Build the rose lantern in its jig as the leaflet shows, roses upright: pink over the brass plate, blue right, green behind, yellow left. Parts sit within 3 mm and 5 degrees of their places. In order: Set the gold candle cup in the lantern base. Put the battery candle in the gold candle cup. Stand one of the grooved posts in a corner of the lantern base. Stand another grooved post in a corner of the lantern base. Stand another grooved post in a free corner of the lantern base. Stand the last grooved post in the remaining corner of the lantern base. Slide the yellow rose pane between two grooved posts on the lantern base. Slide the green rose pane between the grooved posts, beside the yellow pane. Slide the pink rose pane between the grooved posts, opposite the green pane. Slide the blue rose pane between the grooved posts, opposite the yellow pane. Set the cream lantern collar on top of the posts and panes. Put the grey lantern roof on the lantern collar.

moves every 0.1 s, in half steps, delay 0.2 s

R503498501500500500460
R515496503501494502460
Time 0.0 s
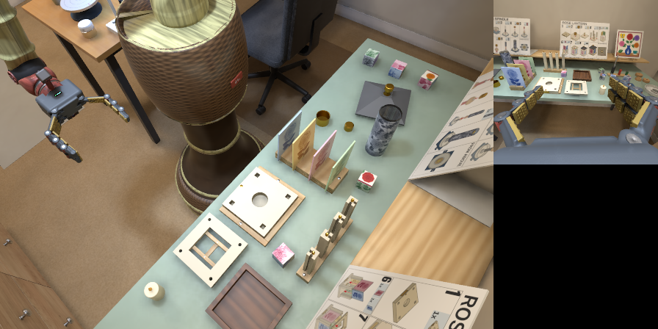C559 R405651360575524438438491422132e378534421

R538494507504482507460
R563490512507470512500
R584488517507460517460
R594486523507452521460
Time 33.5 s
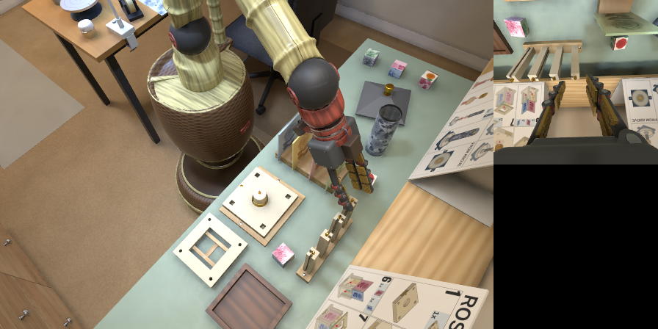C559 R546663326536588470564500577046e467566429

R499520503
R499526503
R498524501
R497522504500498500500
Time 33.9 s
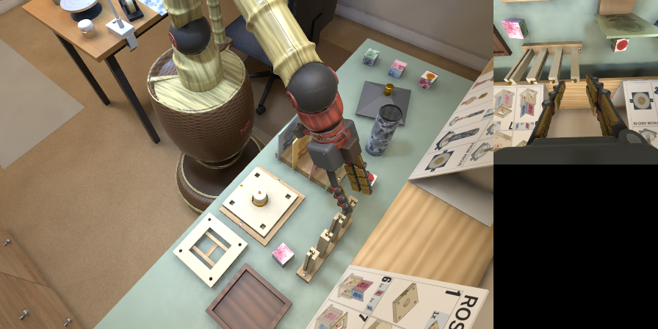C559 R546667326536588470564500577046e468566428

R497520504
R498520501
R498520501
R499512503
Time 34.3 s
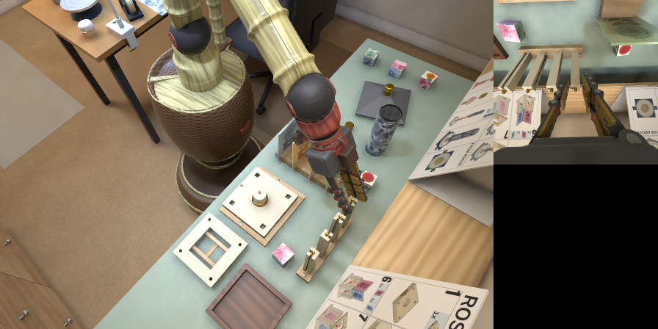C559 R546672326536588470564500577029e469568427

hold
hold
hold
hold
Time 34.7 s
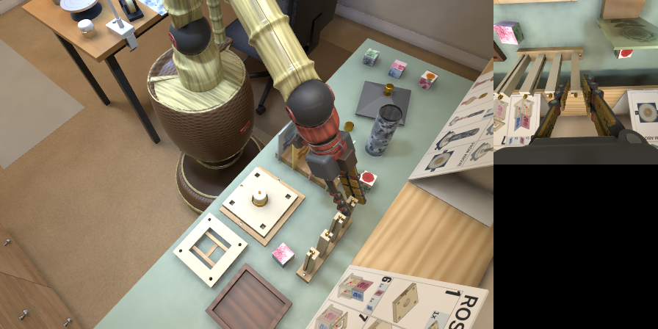C559 R546675326536588470564500577029e469568426

hold
R499496503500500500483
hold
hold
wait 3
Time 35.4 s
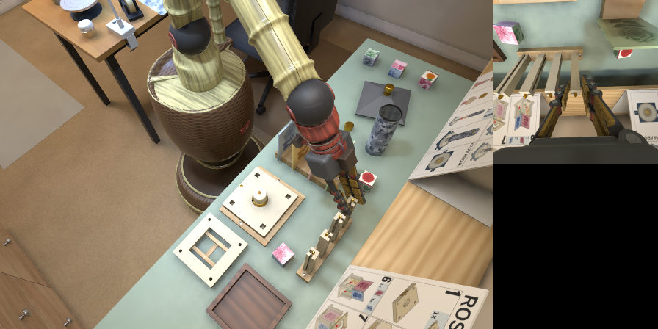C559 R546675326536589470564500577023e469568426

hold
hold
R498486501500500500490
R496466502
R481458515
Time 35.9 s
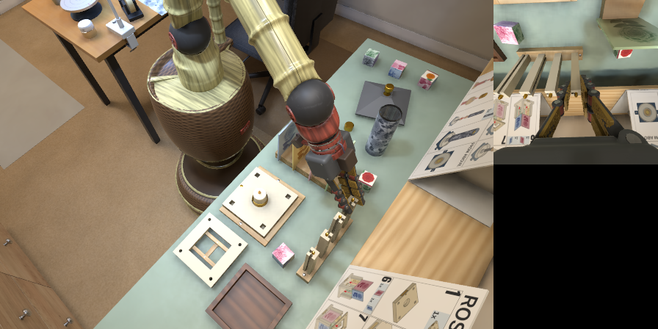C559 R546675326536589470564500577019e469568426

R452466537
R429480554
R418486559
R416492560
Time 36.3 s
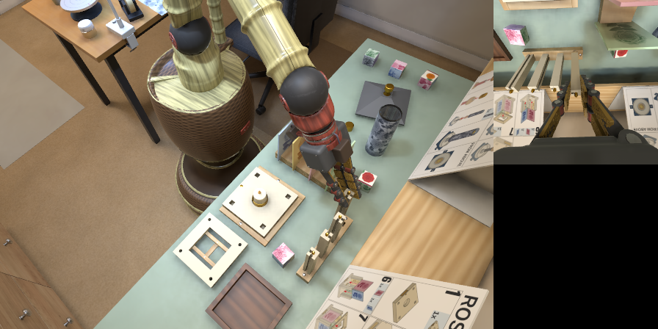C559 R539668330536588470564500577019e462563435

R418496559
R418498559
R416496560501502502500
R417496562
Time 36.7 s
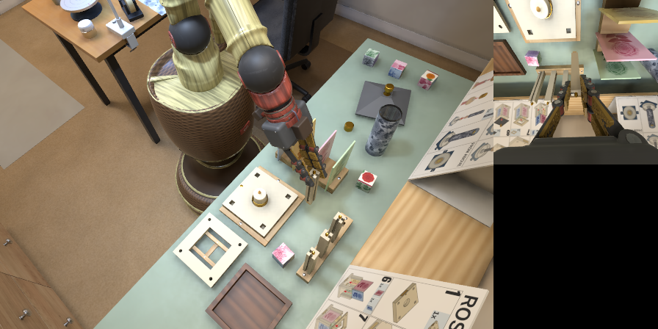C559 R524667341537588470564500577019e454560446

R417496562
R417498557
R423500555
R436506545
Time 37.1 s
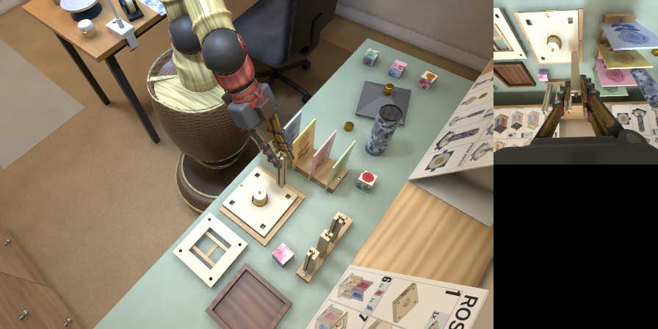C559 R506666354537588469564500577019e445558461

R457510530
R477510517
R490506507
R496500502501500502500
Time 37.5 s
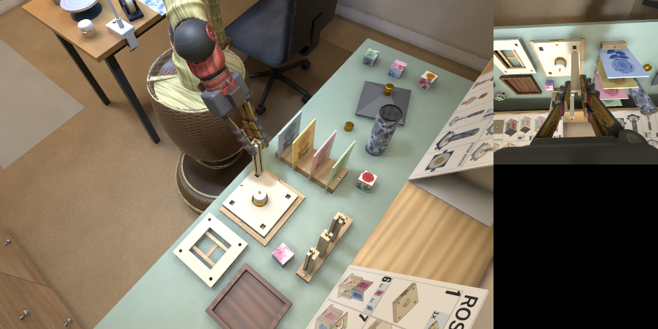C559 R492667363536588469564500577019e441559473

hold
hold
R498498501
R501502502
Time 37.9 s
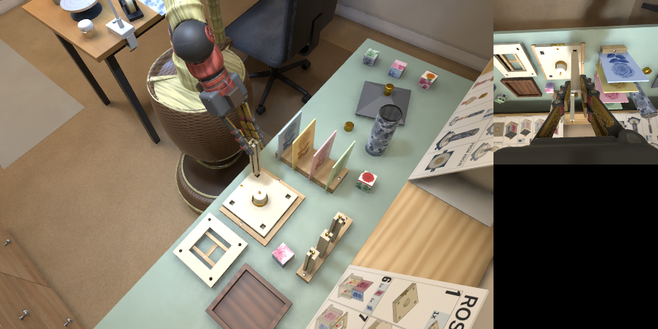C559 R491669364535589470564500577019e441559473

R501506502
R499508503
R498508501
R498508501
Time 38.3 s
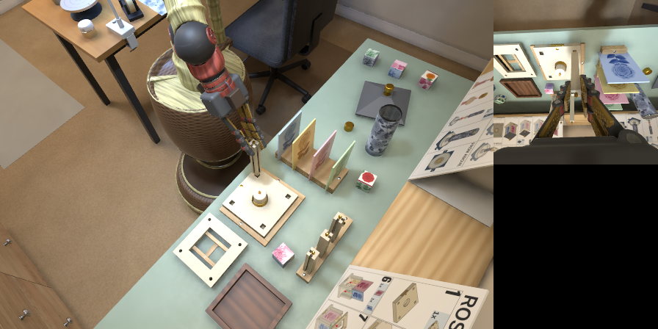C559 R492670364535589470564500577019e441559473

R498508501
R498510501
R498510501
R499510503
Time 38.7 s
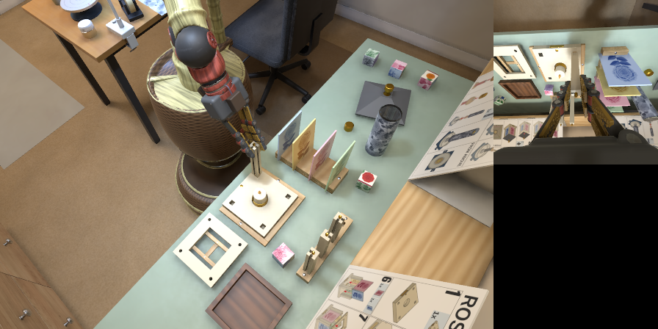C559 R492672364535589470564500577019e442559472

R497508504
R496506502
hold
hold
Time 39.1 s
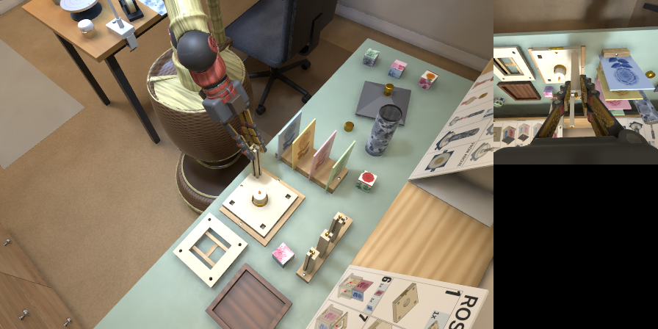C559 R492675364535589470564501577019e442559471

hold
R498498501500500500500
hold
hold
hold
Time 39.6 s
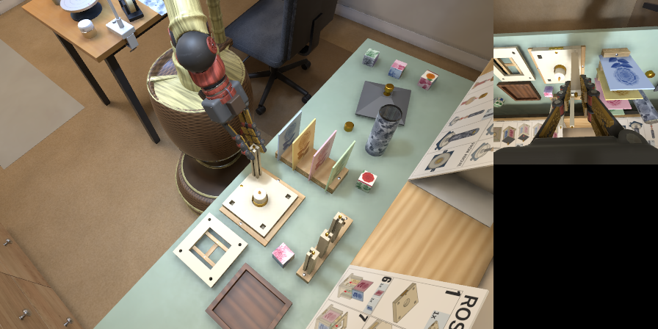C559 R492675364536588470564500577019e442559470

R498498501500500500517
hold
hold
hold
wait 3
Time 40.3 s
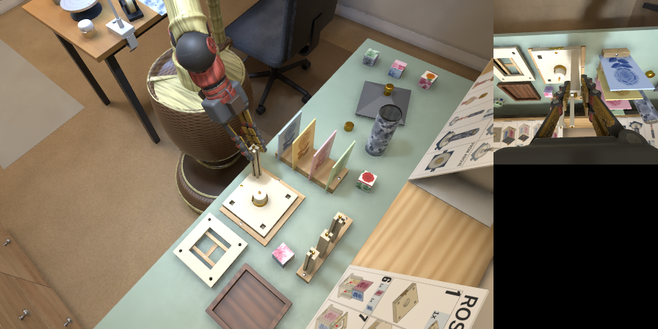C559 R491675364536588470564500577026e442559470

hold
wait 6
R498474501
R501450497
R514432484
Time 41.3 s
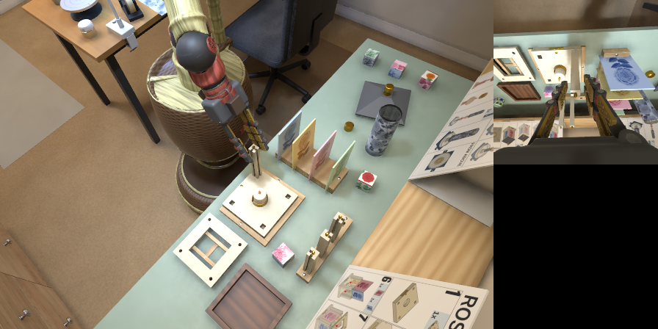C559 R492675364536588470564500577036e442559470

R532432467
R552448445
R565470430
R572484421
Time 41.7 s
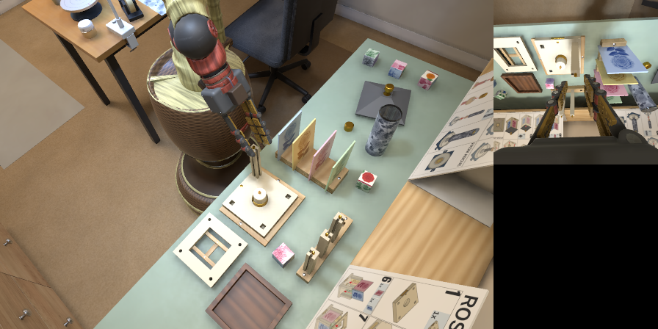C559 R495663361536588470564500577036e442558471

R573490423
R573494425
R573496425
R573500423
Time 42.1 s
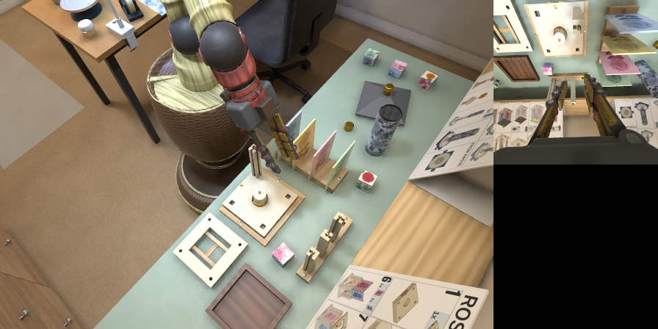C559 R512659342535589471564500577036e451558450

R573504423
R570508427496500497500
R565510434
R547516452
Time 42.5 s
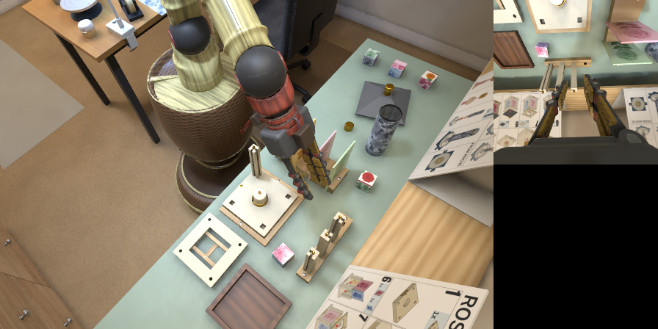C559 R529659326535589471564500577036e461563432

R528518472
R511510490498502496500
hold
hold
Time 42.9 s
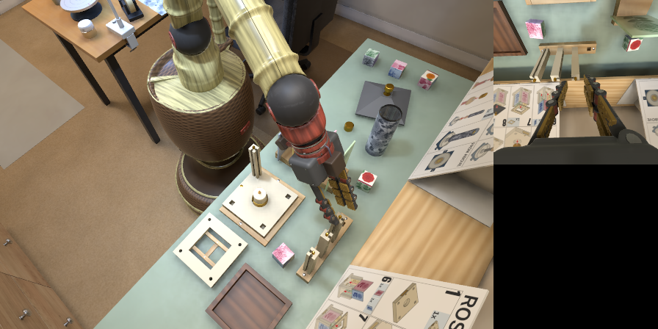C559 R537663316535589471564500577036e465567425

hold
hold
hold
hold
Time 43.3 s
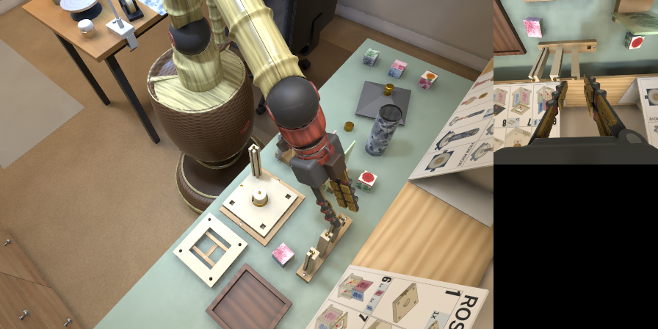C559 R538664316536588470565500576036e465567424

R500496504
hold
hold
hold
R499510503500498500493
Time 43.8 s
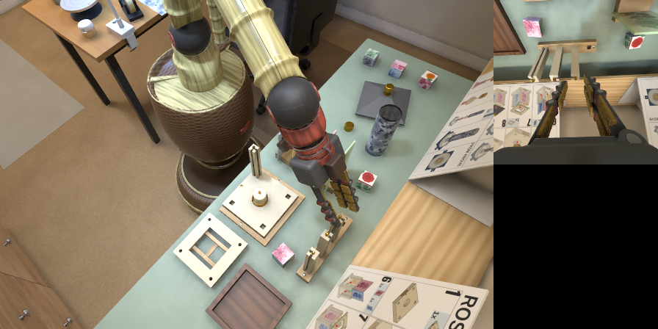C559 R538664316536588470565500576036e466567424

R499524503
R499536503
R501536502497498499500
R499530503
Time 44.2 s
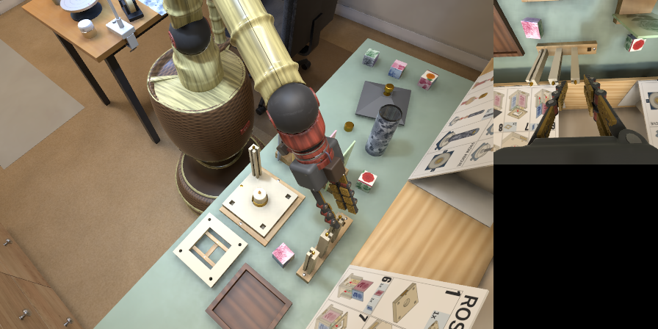C559 R538668316536588470564499577036e466568423

R497522504
R497512504
hold
hold
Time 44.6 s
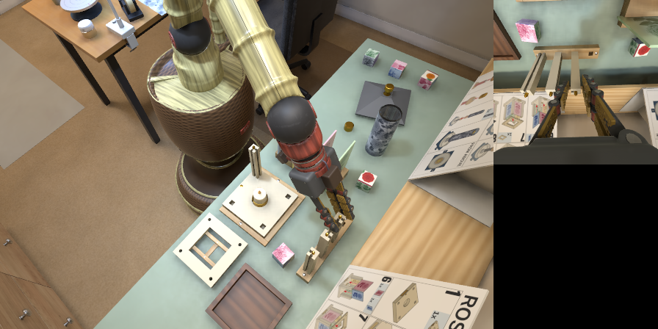C559 R538675316537588470564500577029e467570422

hold
hold
hold
R499494503
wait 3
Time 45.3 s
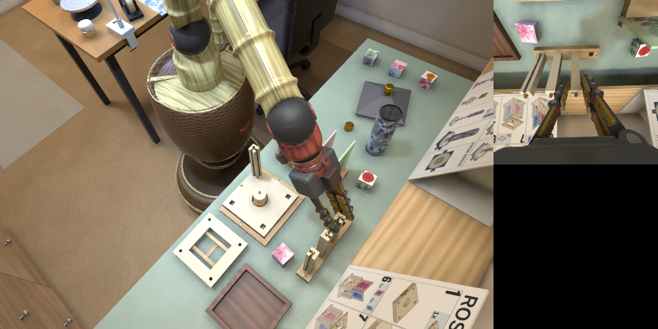C559 R538675316537588470564500577029e467570422

R499496503500500500483
hold
hold
hold
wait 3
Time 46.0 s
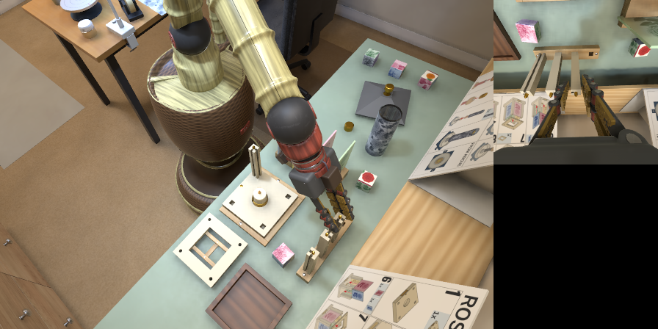C559 R538674316537588470564500577028e467570422

hold
R499494503
R499476503500502500500
R498456505500506500490
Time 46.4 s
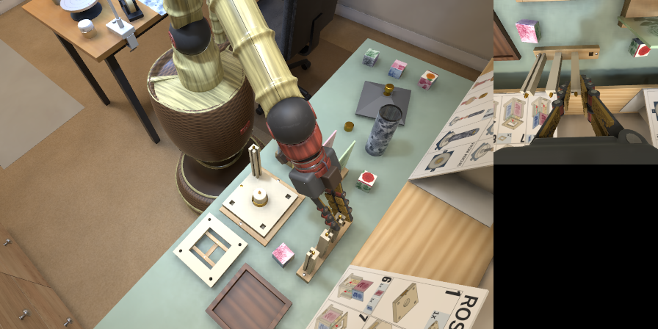C559 R538674316537588470564500577019e467570422

R491458514500518500500
R484474522500530500500
R482484525500534500500
R480486526500536500500
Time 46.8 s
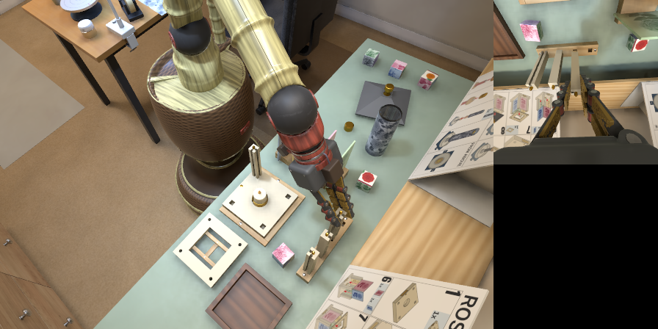C559 R537668317535588468568500573019e466567425

R480490526500538500500
R480492526500538500500
R480494526501536502500
R480496526501536502500
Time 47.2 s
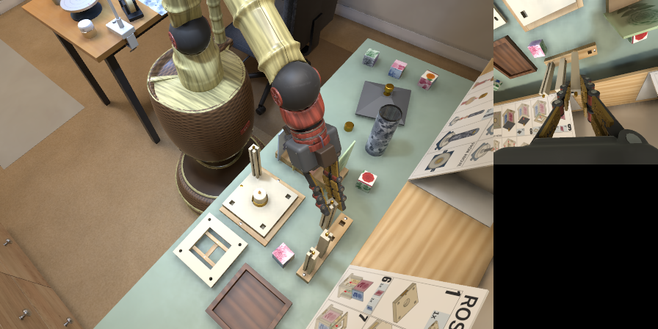C559 R533666322525588459585499552019e464564432

R482496525500538500500
R482496525500538500500
R479496525500538500500
R479496525500538500500
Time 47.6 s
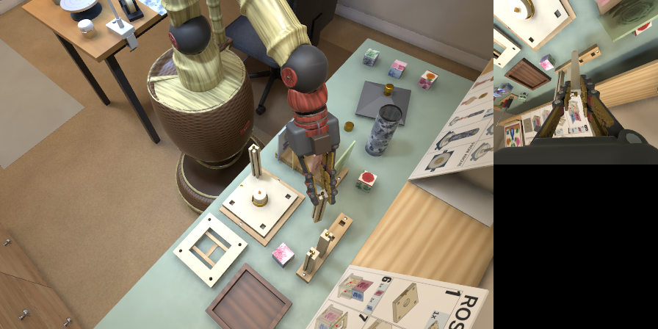C559 R529666327513588454596500527019e464563437

R481496524500536500500
R482496525500536500500
R479498525500538500500
R480498526500538500500
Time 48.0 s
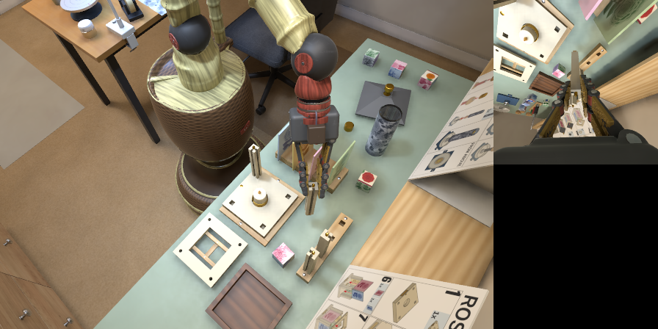C559 R525666332500588452600500500019e464563440

R480498526501536502500
R480498526501536502500
R480500526502538499500
R477500526502538499500
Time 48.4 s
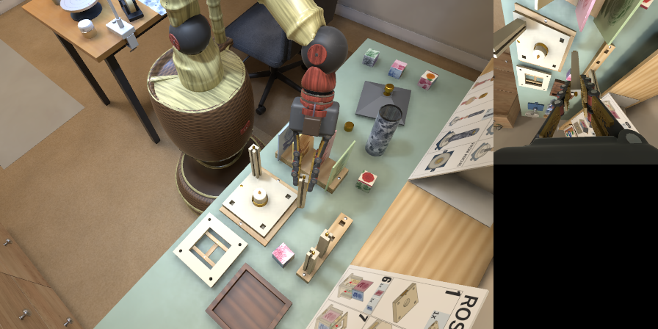C559 R520666338487588454596500472019e465563441

R478500527500534500500
R480502526500532500500
R483506520501524502500
R489510513501516502500
